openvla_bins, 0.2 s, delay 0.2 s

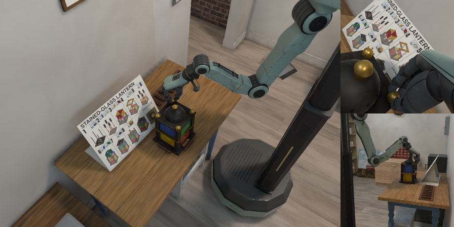R 11 -72 1403, -1 61 79, -99 -10 6, 6, tips 12 42 149, 31 66 150, 7 69 151, -13 49 72. Base. Camera 1285, 1 -61 -79

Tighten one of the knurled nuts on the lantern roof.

128 128 127 127 164 175 0 128 128 128 128 128 128 128 128 128 128 128 127 128 128 128
